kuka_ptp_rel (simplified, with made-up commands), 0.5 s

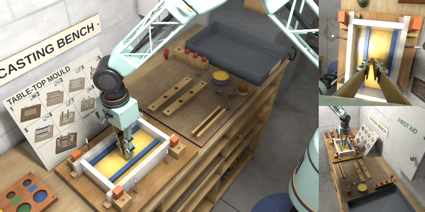R joints -39 43 95 5 47 128, 636 522 86, -10 0 -100, 99 -3 -10, 12. Torso joints 131. Camera 85 977 996, 47 -54 -70, -76 -65 0

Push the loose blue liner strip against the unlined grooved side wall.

PTP_REL {A1 -0.59, A2 0.17, A3 1.87, A4 2.06, A5 -0.30, A6 -1.02}
